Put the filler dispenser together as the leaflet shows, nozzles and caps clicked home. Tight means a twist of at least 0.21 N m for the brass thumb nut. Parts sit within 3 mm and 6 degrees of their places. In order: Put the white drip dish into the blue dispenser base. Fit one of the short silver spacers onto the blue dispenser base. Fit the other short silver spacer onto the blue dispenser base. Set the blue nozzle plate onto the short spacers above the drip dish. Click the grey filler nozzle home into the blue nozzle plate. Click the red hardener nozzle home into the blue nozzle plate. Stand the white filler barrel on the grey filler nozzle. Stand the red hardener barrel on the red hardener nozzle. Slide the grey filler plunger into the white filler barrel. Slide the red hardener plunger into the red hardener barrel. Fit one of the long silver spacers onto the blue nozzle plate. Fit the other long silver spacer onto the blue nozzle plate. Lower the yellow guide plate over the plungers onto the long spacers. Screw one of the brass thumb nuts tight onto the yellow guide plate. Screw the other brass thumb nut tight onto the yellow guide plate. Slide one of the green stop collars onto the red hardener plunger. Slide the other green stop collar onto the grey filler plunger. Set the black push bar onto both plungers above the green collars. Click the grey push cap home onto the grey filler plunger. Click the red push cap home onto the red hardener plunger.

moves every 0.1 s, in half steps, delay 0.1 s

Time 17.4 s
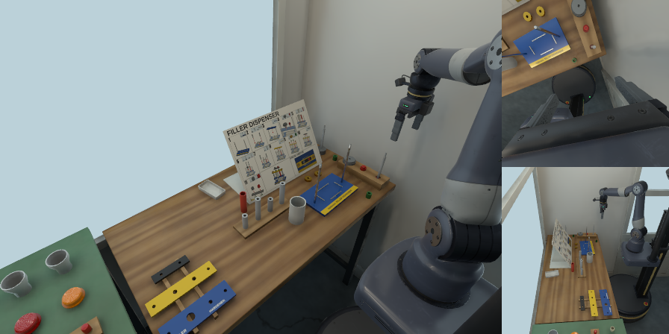C538 R625624446501600501582499557110e615538367

hold
B503504502
B511513506
B521525512
R493500500 B529535517
B533540520
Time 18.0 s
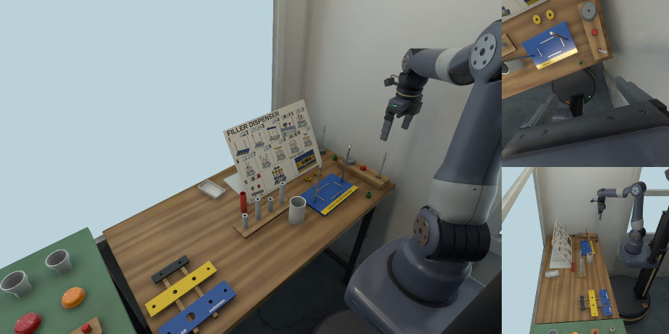C538 R613624447500600501581500559110e607538367

B533541520
B529535517
B522527513
B513515508
hold
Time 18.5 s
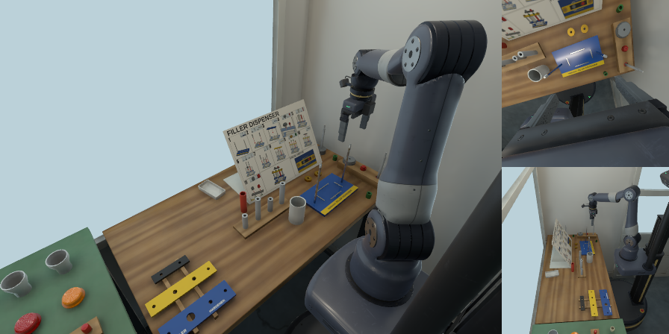C538 R580624448501600501577499564110e577538368

hold
hold
hold
hold
R468490496500498500468
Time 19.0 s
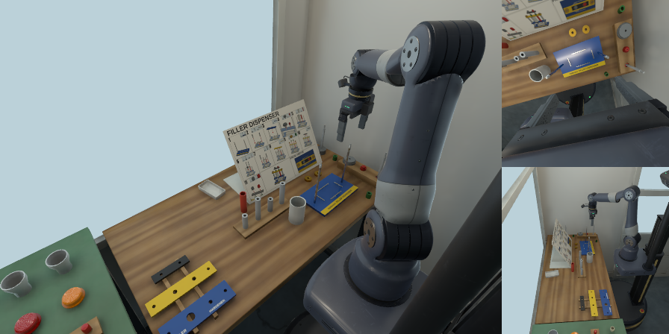C538 R581624448500600501577499564110e578538368

R435478494
R416468493500498500500
R409460493500498500500
R407458489500498500500
R405458487500496500500
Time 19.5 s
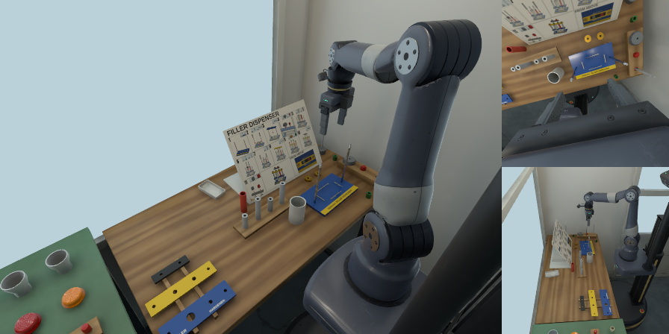C538 R561616446501600501576499565078e574537366

R405460490
R404462492500498503500
R404464496500496503500
R404466502499496502500
R401470507499496502500
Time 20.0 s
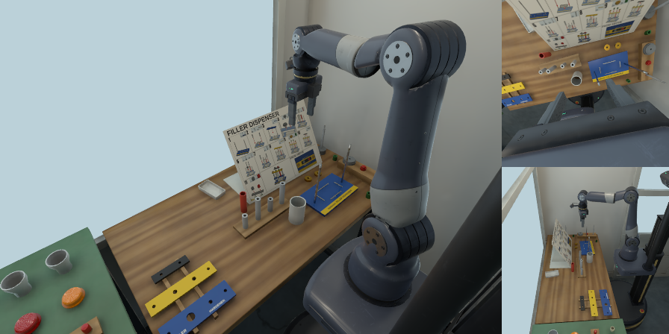C538 R532605444500600501573499568078e567538368

R400476511
R401492514500496500500
R403510518500494500500
R407528516500494503500
R406538513500496503500
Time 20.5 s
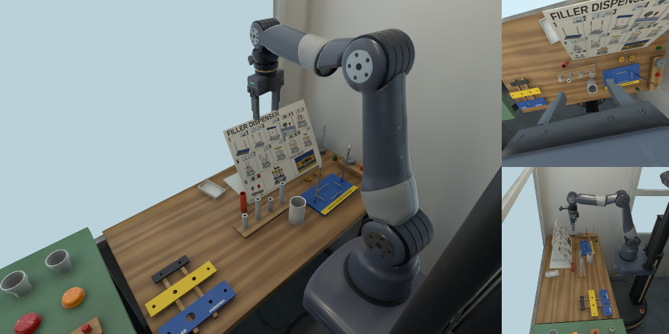C538 R507603447501600501571499571078e557543377

R407544511502496501500
R410546511502496501500
R413550510500496500500
R417554511500496500500
R417562508
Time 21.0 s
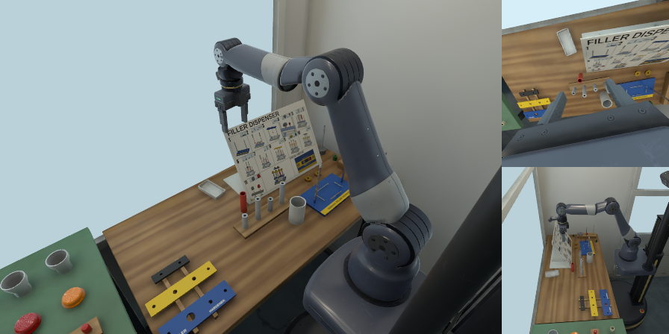C538 R482616450501600501568499573078e540553387

R420562508500496503500
R423564510
R428568514500496500500
R437576518500496500500
R450582521
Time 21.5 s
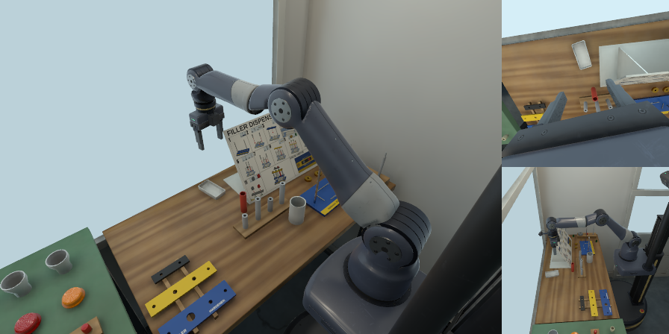C538 R459637454501600501565499576078e521575397

R460588518502498501500
R466592512
R479596512
R489600515500498503500
R499602514
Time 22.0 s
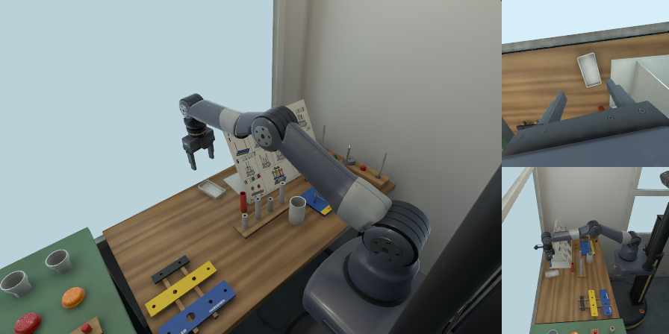C538 R450660458501600501564499576078e514591402

R503598512
R507586510
R508568509
R505536506
hold
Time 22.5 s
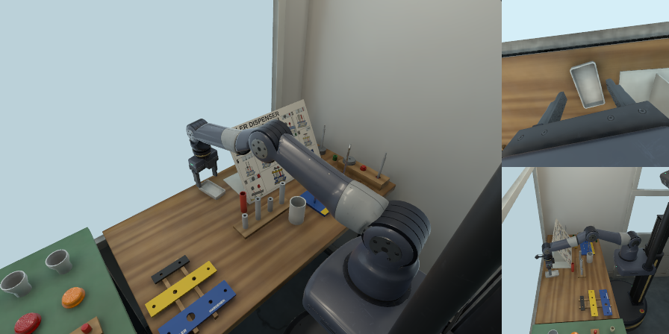C538 R451684461500600501564499577078e512604406

R501498498
hold
R503502500
R504520501
R506538502
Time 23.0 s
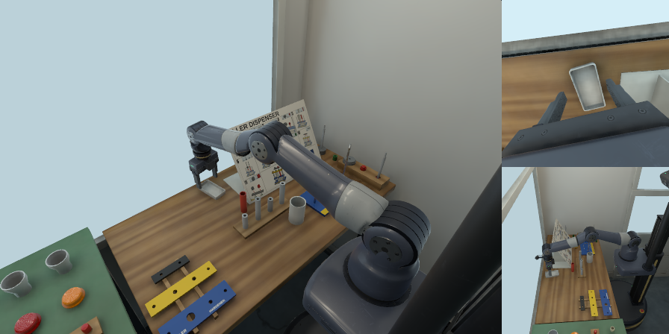C538 R451686461500600501564499577078e511605406

R506540502
R504532501
R503516500
hold
hold
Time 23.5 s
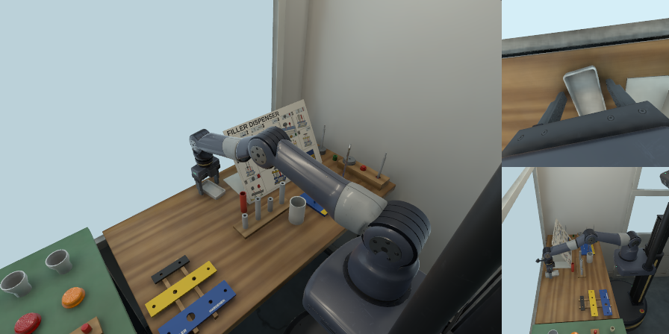C538 R451693462500600501564499577078e511609407

R501498498500500500474
hold
hold
R503498500
hold
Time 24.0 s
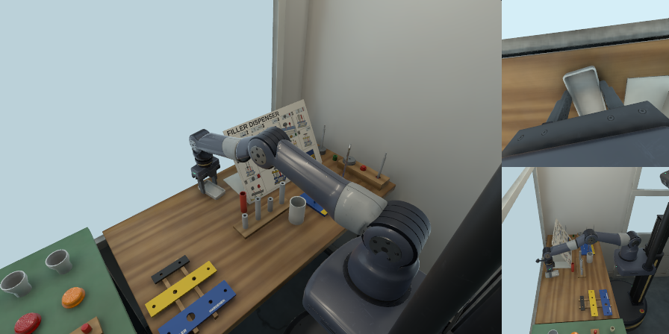C538 R451693462500600501564499577055e511609407

hold
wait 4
R504496498
hold
hold
hold
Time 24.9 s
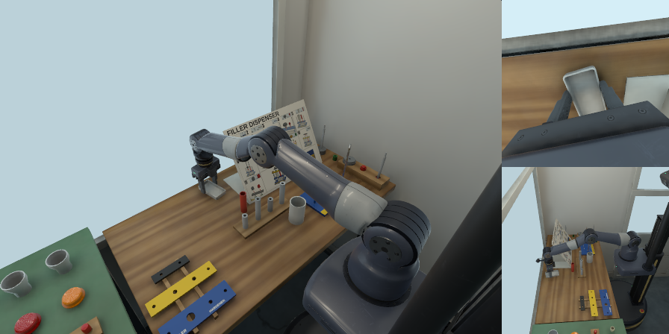C538 R452693461500600501564499577055e511608407

R500464503
R498426506
R495402506
R495396504
R495390494
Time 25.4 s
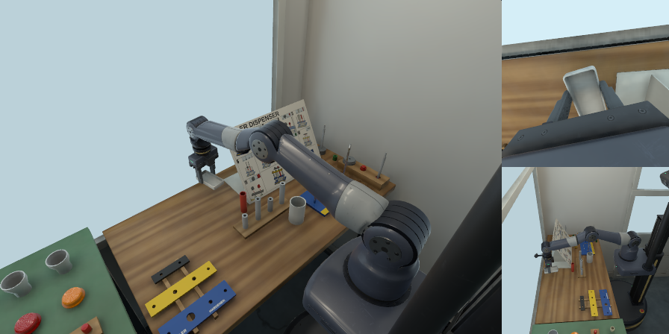C538 R451677463500600501564499577055e512603406

R500394483500498500500
R510398473
R521400468500500497500
R538406468500504497500
R556414471500506500500
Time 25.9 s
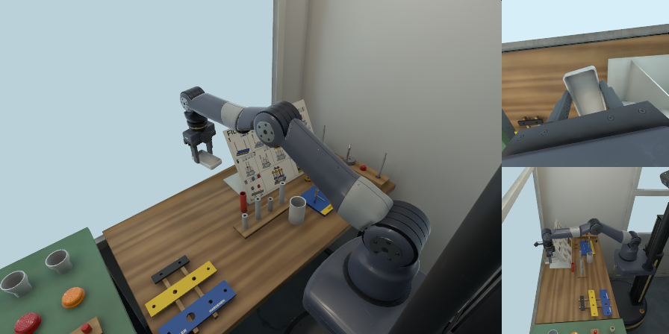C538 R453649457500600501564499577055e515587401

R573420474499510502500
R581428475499512502500
R584434477500514500500
R587436477500516500500
R589442476500516500500
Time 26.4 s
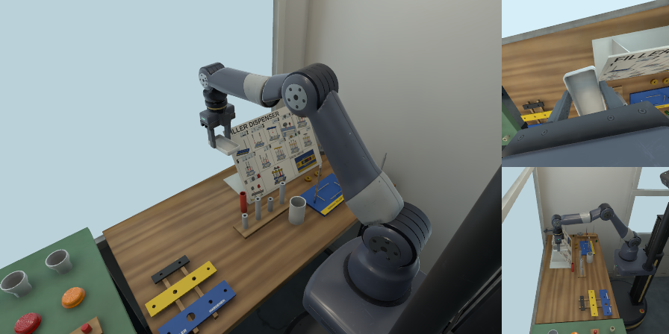C538 R476628450499600502573499569055e535558389

R593448474498518499500
R597456477498518499500
R600462479498520499500
R602468483498522499500
R604474487500524500500
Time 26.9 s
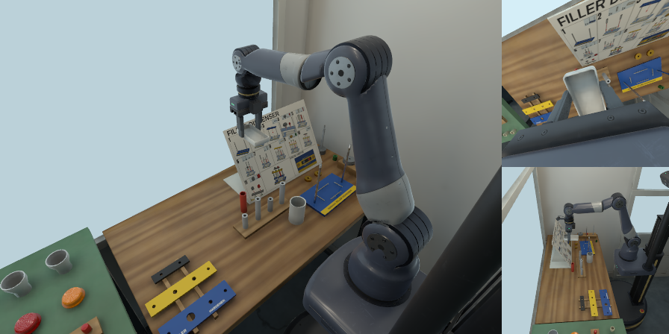C538 R502617444500600501584500554055e553544378

R607472496500526500500
R604468507500526497500
R604468517500526497500
R603472521500528500500
R603482519500530500500
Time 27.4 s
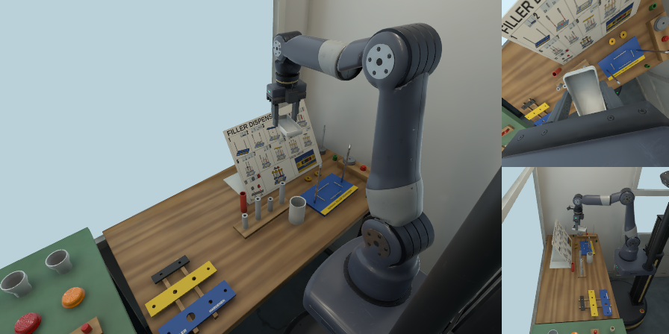C538 R528610446500600501594500534055e564539371

R605492515501530498500
R604504514501532498500
R601518512498534499500
R593532511498536499500
R585542510501536498500
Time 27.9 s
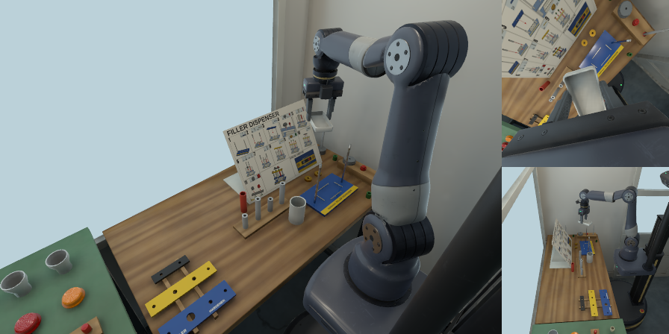C538 R558612451500600500600500500055e573538369

R574554507501536498500
R568566508500538500500
R557578507500536500500
R548588506501536498500
R533594502501534498500
